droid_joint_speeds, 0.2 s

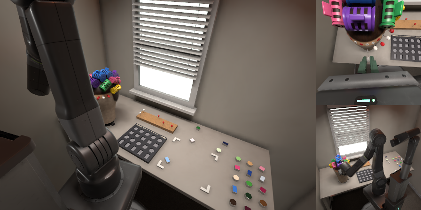R joints -69 12 123 -45 46 108, 322 246 255, 52 -6 -85, -12 -99 0, 10. Torso joints 433. Base. Camera -204 -259 672, 81 18 -56, 26 -96 6

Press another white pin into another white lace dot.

[0.07, 0.04, -0.01, -0.03, -0.05, -0.03, 1.00, 0.000, 0.000, 0.000, 0.00]
